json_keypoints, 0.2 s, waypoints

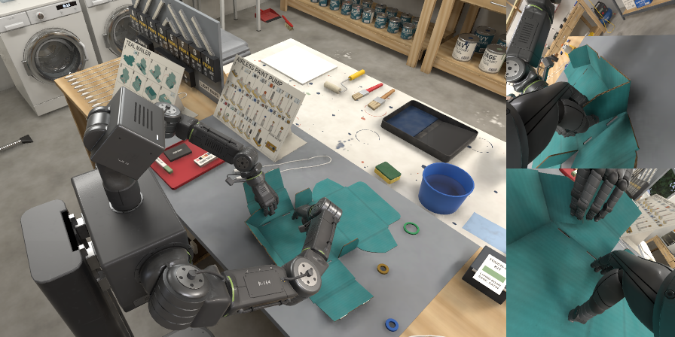R 569 38 16, 0 0 -100, 8 100 0, 81, tips 14 -7 103, 18 88 105, 4 88 107, -10 90 102, -24 88 86. L 475 122 64, 15 0 -99, -5 100 -1, 0, tips 13 -35 103, 18 -44 105, 4 -45 105, -9 -37 100, -23 -41 92. Base. Camera 9 -597 1089, 36 62 -69, 86 -51 0
{"right": {"points": [568.3, 37.9, 136.4, 564.5, -12.2, 16.3, 573.0, 88.1, 16.4], "thumb": [14.4, -6.8, 103.3], "index": [17.8, 88.2, 104.5], "middle": [3.9, 87.7, 107.0], "ring": [-10.5, 90.0, 102.4], "little": [-23.9, 88.2, 85.6]}, "left": {"points": [457.1, 122.4, 183.0, 474.5, 132.2, 64.2, 475.5, 112.2, 64.4], "thumb": [12.8, -35.0, 103.4], "index": [17.6, -44.1, 105.4], "middle": [4.0, -45.2, 104.7], "ring": [-9.3, -36.5, 99.6], "little": [-23.2, -41.2, 91.8]}, "base": [0.0, 0.0, 0.000]}

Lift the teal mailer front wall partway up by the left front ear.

{"right": {"points": [568.8, 39.6, 138.8, 564.4, -12.7, 19.8, 572.8, 87.5, 17.9], "thumb": [12.8, -9.3, 103.3], "index": [17.9, 89.6, 103.9], "middle": [4.5, 82.6, 107.9], "ring": [-10.6, 89.6, 102.2], "little": [-23.2, 87.7, 85.8]}, "left": {"points": [452.4, 123.8, 184.4, 470.7, 133.4, 65.8, 471.7, 113.4, 66.0], "thumb": [16.7, -64.0, 86.4], "index": [15.6, -24.1, 94.4], "middle": [4.1, -34.0, 98.6], "ring": [-9.3, -37.5, 99.6], "little": [-23.2, -41.3, 91.8]}, "base": [-0.1, 0.0, 0.000]}
